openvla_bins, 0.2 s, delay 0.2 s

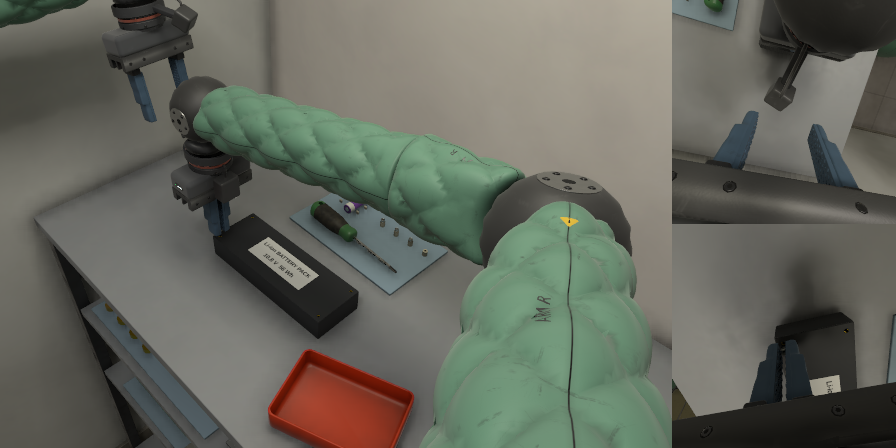R -185 1 935, -3 74 67, 70 -46 55, 6. L -253 -177 888, 11 82 56, -70 47 -55, 52. Base. Camera 698, 4 -74 -67

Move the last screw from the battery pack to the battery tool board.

142 124 125 128 128 128 0 128 128 128 128 128 128 121 128 128 128
